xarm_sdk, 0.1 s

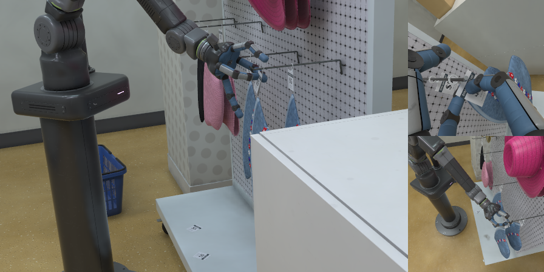R 698 -49 918, 92 -16 -37, -37 3 -93, 150, tips 0 -57 147, -10 1 130, 0 114 129, -19 0 150. Camera 1366 -1437 1298, -49 81 -32, 87 49 -7
arm.set_servo_cartesian([697.9, -49.3, 918.3, -111.8, -1.9, -99.0])
arm.set_gripper_position(850)
arm.move_thumb(0.0, -57.0, 146.8)
arm.move_index(-10.0, 0.6, 130.4)
arm.move_middle(0.0, 113.5, 129.1)
arm.move_ring(-19.5, 0.4, 150.1)

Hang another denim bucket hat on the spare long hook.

arm.set_servo_cartesian([717.5, -29.0, 915.4, -106.4, 5.5, -100.4])
arm.move_thumb(0.0, -57.2, 146.7)
arm.move_index(-12.6, -0.2, 128.8)
arm.move_middle(0.0, 114.6, 127.9)
arm.move_ring(-8.4, 0.5, 145.3)
